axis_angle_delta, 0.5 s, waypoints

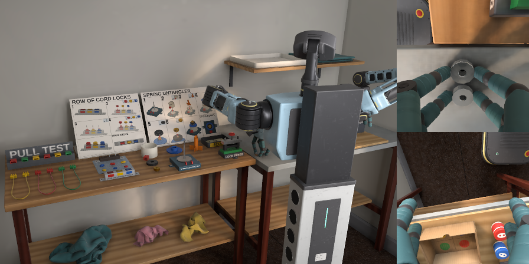R 258 -398 968, 0 0 -100, 0 100 0, 112, tips 19 -66 131, 19 66 131, -19 66 131, -19 -66 131. L 418 9 797, 1 0 -100, 99 16 1, 25, tips 18 20 131, 19 -21 131, -19 -21 131, -19 21 131. Base. Camera -1243 782 1540, 91 -24 -33, -25 -97 1

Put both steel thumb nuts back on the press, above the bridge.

right position: 0.0 0.0 0.0; rotation: 0.88 0.48 -0.02 0.1
left position: 0.0 0.0 3.5; gripper: 0.8; thumb: 0.0 -1.1 -0.5; index: 0.0 1.8 -0.6; middle: 0.0 1.8 -0.7; ring: 0.0 -1.8 -0.6
base: 0.0 0.1 0.0
